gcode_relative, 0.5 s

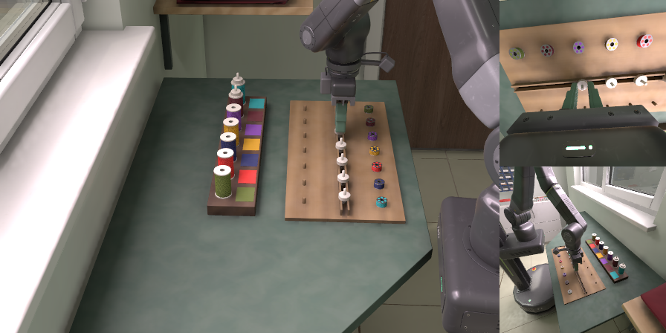R 366 -384 45, 0 0 -100, -11 99 0, 19. Camera 308 893 813, 16 -81 -57, -98 -18 -2

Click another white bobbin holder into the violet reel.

G91 G1 X0.2 Y-0.1 Z-0.8 A-0.3 B-0.2 C0.0 S0.0
